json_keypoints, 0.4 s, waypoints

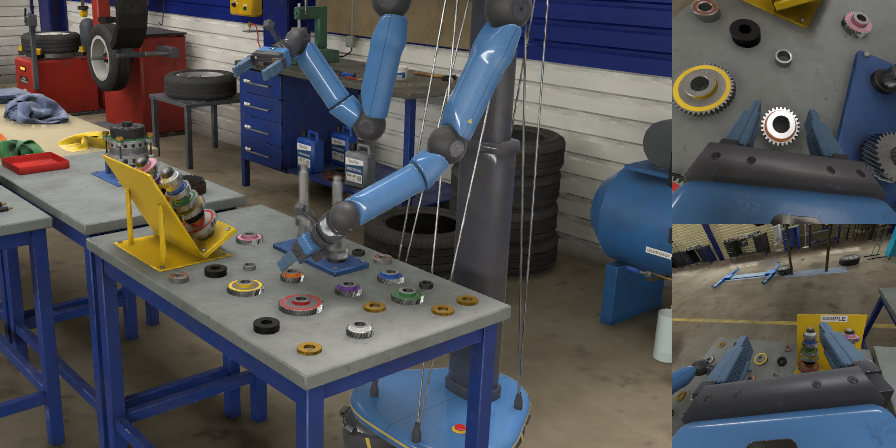R 460 -356 494, 91 28 -31, 30 -95 0, 94. L 541 -51 50, 19 -72 -67, -97 -26 0, 62. Base. Camera 1770 1694 815, -59 -75 -30, -79 62 1
{"right": {"points": [350.8, -390.4, 531.1, 442.6, -302.0, 493.7, 476.6, -410.8, 493.7]}, "left": {"points": [518.1, 34.6, 130.9, 501.7, -61.9, 50.3, 580.9, -40.5, 50.3]}, "base": [0.0, 0.0, 0.000]}

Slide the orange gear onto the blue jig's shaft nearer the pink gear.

{"right": {"points": [350.5, -390.4, 531.4, 442.4, -302.0, 494.1, 476.3, -410.8, 494.0]}, "left": {"points": [517.8, 34.9, 116.6, 501.7, -62.1, 36.4, 580.8, -40.4, 36.3]}, "base": [0.6, -0.6, 0.000]}
